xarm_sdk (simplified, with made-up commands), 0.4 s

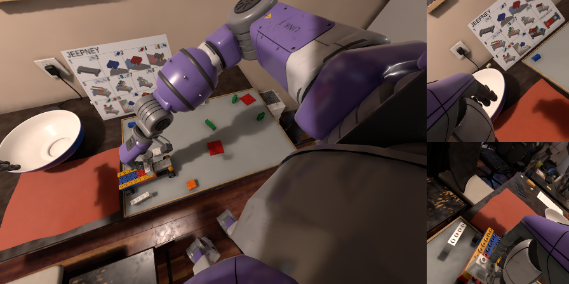R 403 20 123, 3 0 -100, 29 96 0, 10, tips 15 34 124, 24 60 125, 6 60 125, -10 42 56. L 515 309 222, 0 0 -100, -87 50 0, 96, tips 15 12 123, 21 -106 124, 4 -106 125, -13 -107 122. Base. Head -41 61. Camera 120 -43 585, 37 -32 -87, -66 -75 0
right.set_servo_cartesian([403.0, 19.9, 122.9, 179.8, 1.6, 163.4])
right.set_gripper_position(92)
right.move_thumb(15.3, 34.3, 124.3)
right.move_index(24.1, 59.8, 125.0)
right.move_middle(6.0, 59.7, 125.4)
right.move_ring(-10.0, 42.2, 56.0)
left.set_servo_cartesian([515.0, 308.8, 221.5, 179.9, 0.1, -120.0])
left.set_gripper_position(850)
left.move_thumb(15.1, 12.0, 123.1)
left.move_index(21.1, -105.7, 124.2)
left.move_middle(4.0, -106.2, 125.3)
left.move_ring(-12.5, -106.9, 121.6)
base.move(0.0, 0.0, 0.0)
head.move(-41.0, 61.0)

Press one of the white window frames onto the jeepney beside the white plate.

right.set_servo_cartesian([403.1, 19.8, 117.5, 179.8, 1.6, 163.4])
right.set_gripper_position(0)
right.move_thumb(16.3, 52.1, 117.9)
right.move_index(22.6, 51.5, 122.1)
right.move_middle(5.5, 50.9, 121.7)
right.move_ring(-10.0, 41.8, 56.7)
left.set_servo_cartesian([515.0, 308.8, 221.6, 179.9, 0.1, -120.0])
base.move(0.1, 0.0, 0.0)
